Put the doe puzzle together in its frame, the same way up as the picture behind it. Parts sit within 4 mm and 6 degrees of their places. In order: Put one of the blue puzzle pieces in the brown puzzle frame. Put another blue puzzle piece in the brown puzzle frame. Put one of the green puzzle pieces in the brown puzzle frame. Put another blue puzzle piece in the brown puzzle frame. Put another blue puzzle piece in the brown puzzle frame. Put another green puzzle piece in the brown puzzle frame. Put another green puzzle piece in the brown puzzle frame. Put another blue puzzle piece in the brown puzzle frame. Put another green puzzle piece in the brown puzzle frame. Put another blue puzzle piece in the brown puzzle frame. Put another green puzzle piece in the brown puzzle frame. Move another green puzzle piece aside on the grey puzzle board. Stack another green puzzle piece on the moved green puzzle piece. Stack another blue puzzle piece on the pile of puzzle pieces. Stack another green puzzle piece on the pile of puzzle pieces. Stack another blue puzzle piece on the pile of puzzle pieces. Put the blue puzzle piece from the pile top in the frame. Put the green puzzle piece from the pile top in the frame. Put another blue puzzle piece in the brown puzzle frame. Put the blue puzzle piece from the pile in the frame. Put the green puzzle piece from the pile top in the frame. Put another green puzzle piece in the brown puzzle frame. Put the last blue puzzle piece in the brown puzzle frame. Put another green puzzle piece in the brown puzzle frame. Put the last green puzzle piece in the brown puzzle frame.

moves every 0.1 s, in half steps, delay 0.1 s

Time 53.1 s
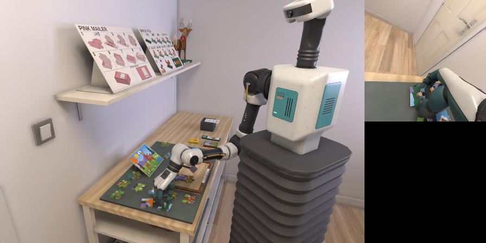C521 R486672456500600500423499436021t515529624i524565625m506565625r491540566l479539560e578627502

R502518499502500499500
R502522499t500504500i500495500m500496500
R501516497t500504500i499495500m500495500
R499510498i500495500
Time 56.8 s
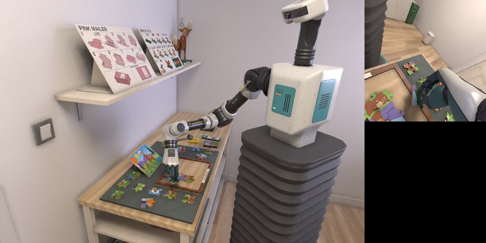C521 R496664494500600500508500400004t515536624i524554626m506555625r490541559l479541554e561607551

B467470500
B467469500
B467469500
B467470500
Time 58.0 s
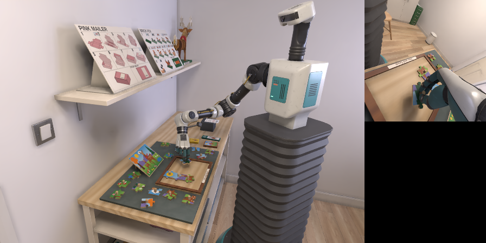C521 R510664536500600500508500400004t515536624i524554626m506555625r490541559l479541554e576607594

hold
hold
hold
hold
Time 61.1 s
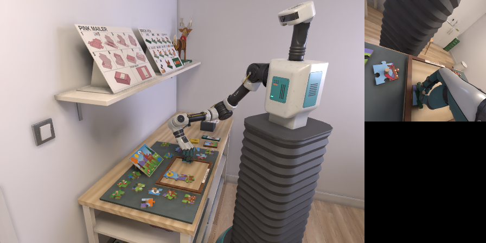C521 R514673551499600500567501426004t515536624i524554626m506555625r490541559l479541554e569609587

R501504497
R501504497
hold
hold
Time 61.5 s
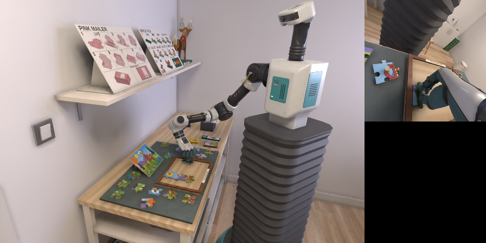C521 R514674551499600500567501426003t515536624i524554626m506555625r490541559l479541554e569610586

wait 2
Rt500503499i499498499m500499499
Rt500499500i500499500m500499500
Rt500498500i500502500m500502500
Rt500496500i500504500m500504500
Rt500492500i501510499m500510500r500500502l500499501
Rt500494500i500511500r500500503l500500502
Rt501497500i500508500m500505500r499500504l500500503
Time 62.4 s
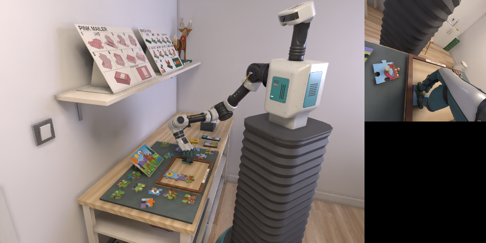C521 R514675551499600500567501426016t514530625i524560625m506562625r491541560l479540554e569610586

Ri499503500l500500503
R502484499
R504464500r500500502l500500502
R509456507500514500500l500500501
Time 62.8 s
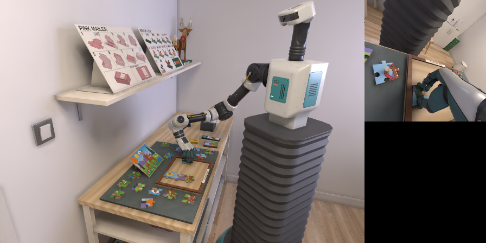C521 R514673551499600500567501426022t515528625i524565625m506565625r490541564l478540557e569610587

R518466515500542500500
R523482517500568500500r500499501l501499501
R523492515498584501500
R519496512498590501500r500499501
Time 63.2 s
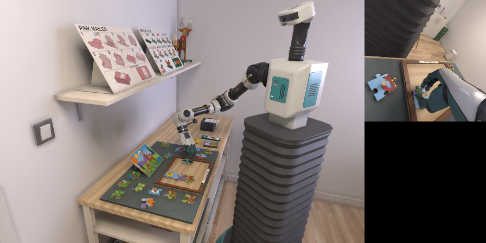C521 R517668554499600501541501409022t515528625i524565625m506565625r490541565l478540559e573600602

R515498511498590501500
R514498510498584501500
R511498507498574501500
R510498505500564500500
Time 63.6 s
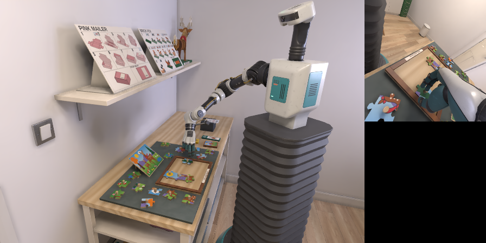C521 R520668557500600501483501401022t515528625i524565625m506565625r490540566l479539559e578581618

R510498505500554500500
R510498505498550501500
R511498507498550501500
R513496506498552501500
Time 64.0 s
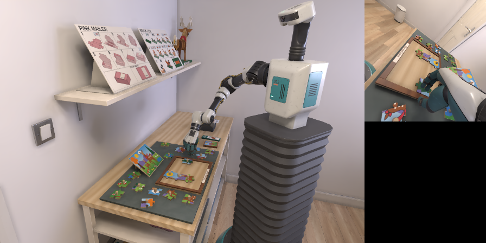C521 R522668558500600500449500414022t515528625i524565625m506565625r490540566l479539559e583576622

R514496508501558502500
R514496510501564502500
R518498515500574500500
R522498519500582500500
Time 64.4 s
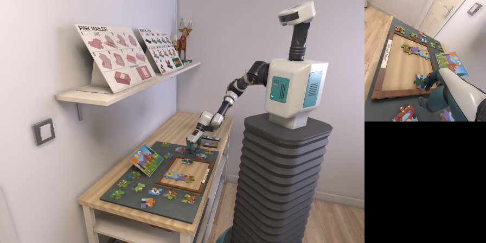C521 R525668560500600500419500441022t515528625i524565625m506565625r490540566l479539559e595581622

R528498524501588502500
R535498530501584502500
R544498537500568500500
R544508537502546499500
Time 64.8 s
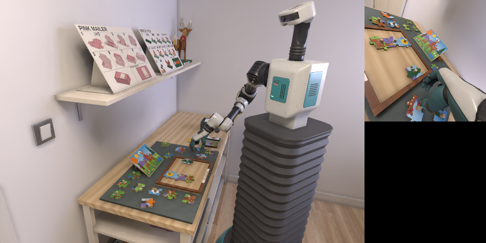C521 R531668566500600499400500495022t515528625i524565625m506565625r490540566l479539559e612591616

R528520524502522499500
R512526508
R502514499
hold
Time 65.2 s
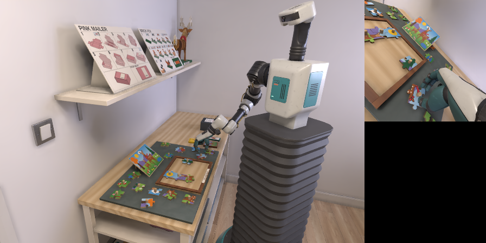C521 R536672571500600500400500509022t515528625i524565625m506565625r490540566l479539559e621593613

hold
hold
hold
R499508498t500506500i500496500m500495500
R497518499
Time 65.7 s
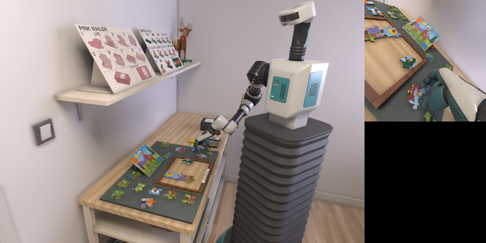C521 R536672571500600500400500509022t515528625i524565625m506565625r490540566l479539559e621594613

R499522498i500496500m500495500
R499518496t500505500i500496500m500495500
R499510496t500505500i500496500m500495500
R499504498t500505500i500496500m500495500
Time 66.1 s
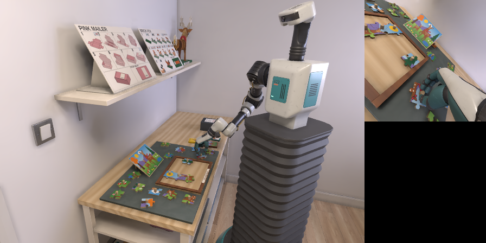C521 R536676571500600500400500509009t515535625i524560625m506558625r490540566l479539559e623597610

R499500498t500501500i500495500m500497500
Rt500503499i500499500m500499499
Rt500507497i499498499m500498498r500500498l500500499
Rt500507498i499500499r500500497l500500497
Rt500505498i499499499m500498499
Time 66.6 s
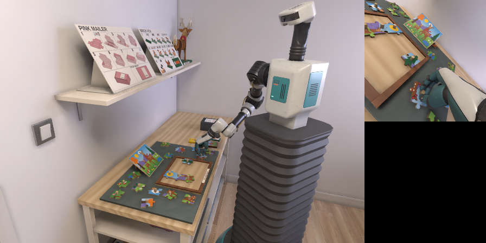C521 R536676571500600500400500509005t515537625i524558626m506556625r490540566l479539559e623598609

R499494496t500504499i500498499r500500497
R497476497r500501498l500501498
R491456499500502500500r500501498
R465446503500504500500
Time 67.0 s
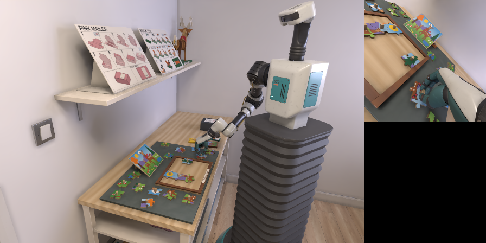C521 R536676571500600500400500509004t515538624i524558625m506556625r490540562l479539556e622597610

R436448507500506500500
R410464510500510500500
R398484513500514500500
R390496514500516500500
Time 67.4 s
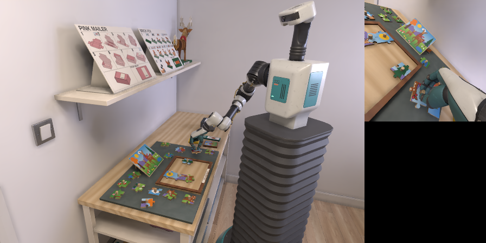C521 R526666572500600500401500513004t515538624i524558625m506556625r490541561l478540555e607588619

R392498513502516499500t500505498i499497499r500501499l501500499
R393496512503516501500t501506498
R393496512501516502500r500501498
R392498515501516502500
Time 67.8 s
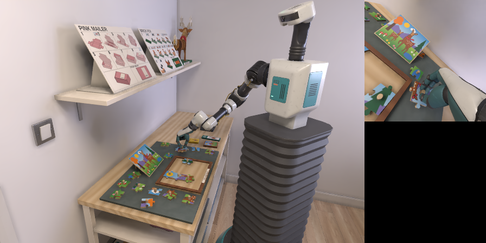C521 R504666576501600500403501524004t515538624i524558625m506556625r490541560l479540554e595598612

R390498515500516500500t500505499
R392498515502516499500
R392496515503516501500
R394496514503518501500
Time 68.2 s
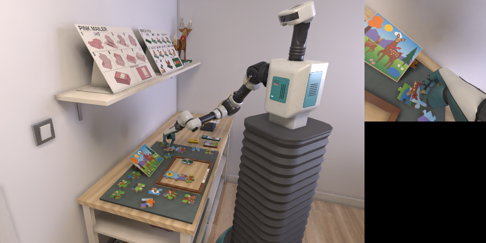C521 R485666579501600499406501533004t515538624i524558625m506556625r490542559l479540554e581607598

R396498513501516502500
R406508512501514502500
R423520512
R455532506503504501500
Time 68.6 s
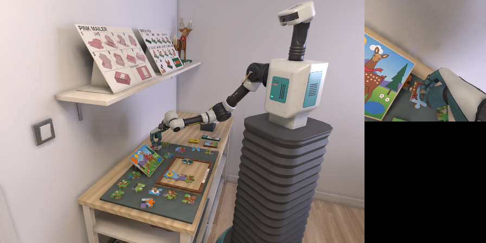C521 R462667582501600499410501544004t515538624i524558625m506556625r490542559l479540554e564610581

R482534503
R500526500
R503512501t500504499
Rr500500501
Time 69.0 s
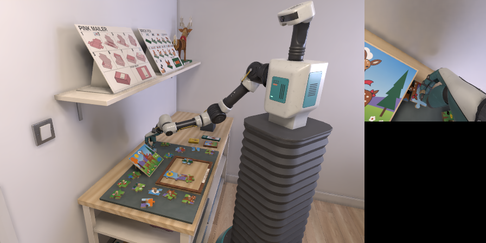C521 R455673583501600500411501546004t515538624i524558625m506556625r490542559l479540554e557609572

hold
Rl500500501
hold
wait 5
R504494500
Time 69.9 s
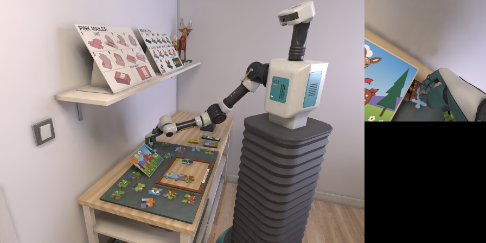C521 R455674583500600500411500546004t515538625i524558625m506556625r490542560l479540555e557609571

hold
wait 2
R503496497
R504498494500496500500
R505498492501494497500
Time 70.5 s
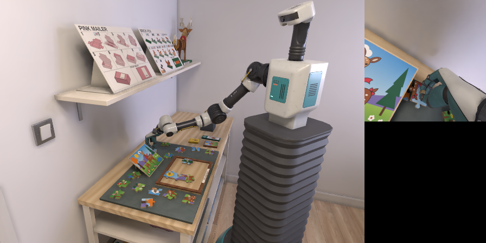C521 R456674583500600500411500546004t515538625i524558625m506556625r490542560l479540555e557609572

R506500493501494497500
R502502495
hold
R501500497
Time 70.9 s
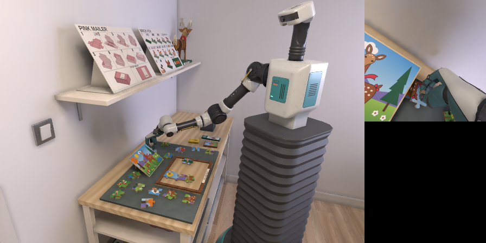C521 R456674582502600501410501543004t515538625i524558625m506556625r490542560l479540555e558610572

hold
hold
R504496499
R504496500
R503498501
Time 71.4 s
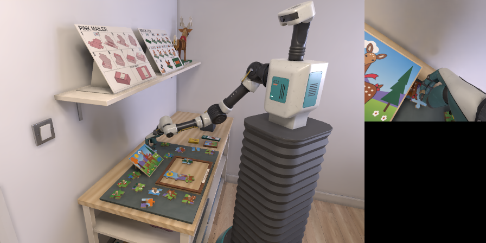C521 R456675582502600501410501543004t515538625i524558625m506556625r490542560l479540555e557610571

R501496502m500499500
R499496498
hold
R501500497
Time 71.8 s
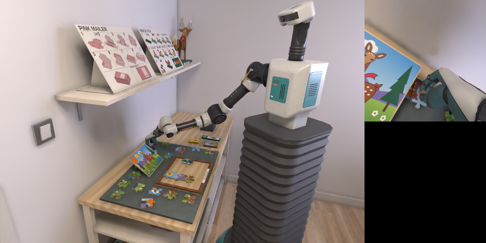C521 R456675582502600501410501543004t515538625i524558625m506556625r490542560l479540555e557610571

R504502499
R504504499
hold
R502500499
